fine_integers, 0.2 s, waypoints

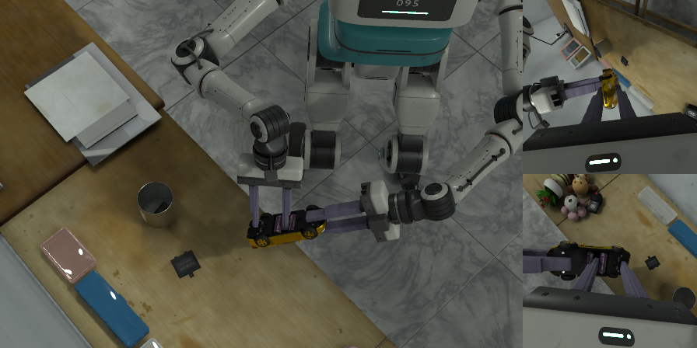R 588 -271 218, 40 4 -92, -7 -100 -7, 52. L 593 -178 235, 6 -92 -39, 39 38 -83, 28. Camera 1215 -263 1732, -44 -2 -90, -5 100 0
58800,-27096,21809,-30228,1245,-6239,5196,59344,-17754,23467,4410,23794,-15454,2771

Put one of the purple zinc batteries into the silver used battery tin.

58909,-27754,21308,-30232,1237,-6245,5196,59329,-17777,23516,4403,23756,-15496,0
